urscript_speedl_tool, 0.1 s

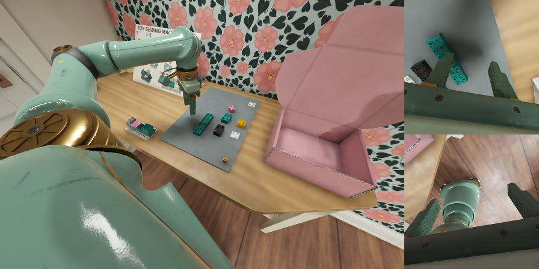R 413 195 -19, 0 100 0, 66 0 -75, 110. L -50 331 437, -1 100 -1, -40 1 91, 58. Base. Head 49 49. Camera 425, 0 75 66, 100 0 0

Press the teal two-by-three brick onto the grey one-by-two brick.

speedl(in_tool([0.000, 0.000, 0.000, 0.00, 0.00, 0.00]), a=5) # right
rq_move(0) # right
speedl(in_tool([-0.191, -0.086, 0.001, 0.01, -0.03, -0.74]), a=5) # left
rq_move(122) # left
set_base([0.000, 0.000, 0.00])
set_head([0.00, 0.00])
